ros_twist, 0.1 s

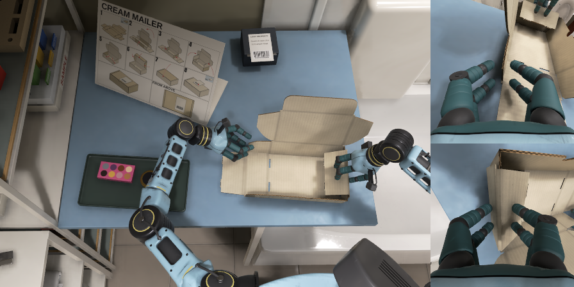R 469 -125 928, 1 35 -94, 1 94 35, 31, tips 19 -24 131, 19 23 131, -19 24 132, -19 -24 131. L 556 173 902, 6 -88 -47, -96 -17 21, 24, tips 18 20 131, 19 -20 131, -19 -20 131, -19 21 131. Base. Camera -14 242 2159, 41 2 -91, 5 -100 0

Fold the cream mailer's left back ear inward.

right_twist: {linear: {x: 0.000, y: 0.000, z: 0.000}, angular: {x: 0.00, y: 0.00, z: 0.00}}
right_gripper: {position: 0.030}
right_thumb: {thumb_x: 0.000, thumb_y: 0.000, thumb_z: 0.000}
right_index: {index_x: 0.000, index_y: 0.000, index_z: 0.000}
right_middle: {middle_x: 0.000, middle_y: 0.000, middle_z: 0.000}
right_ring: {ring_x: 0.000, ring_y: 0.000, ring_z: 0.000}
left_twist: {linear: {x: -0.002, y: -0.065, z: -0.002}, angular: {x: 0.00, y: 0.00, z: 0.00}}
left_gripper: {position: 0.015}
left_thumb: {thumb_x: 0.000, thumb_y: -0.018, thumb_z: 0.000}
left_index: {index_x: 0.000, index_y: 0.021, index_z: 0.000}
left_middle: {middle_x: 0.000, middle_y: 0.018, middle_z: 0.000}
left_ring: {ring_x: 0.000, ring_y: -0.016, ring_z: 0.000}
cmd_vel: {linear: {x: 0.000, y: 0.000}, angular: {z: 0.00}}
